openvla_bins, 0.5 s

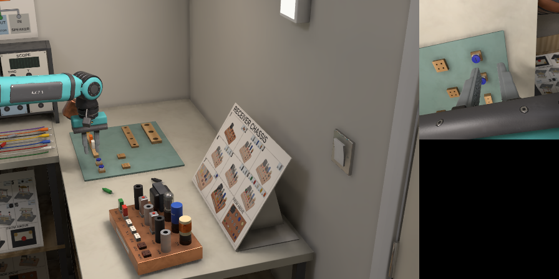R -395 32 1942, 0 91 42, -93 15 -32, 26. Base. Camera 948, 0 -91 -42

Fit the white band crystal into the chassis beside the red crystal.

113 93 210 128 132 130 60 128 128 128
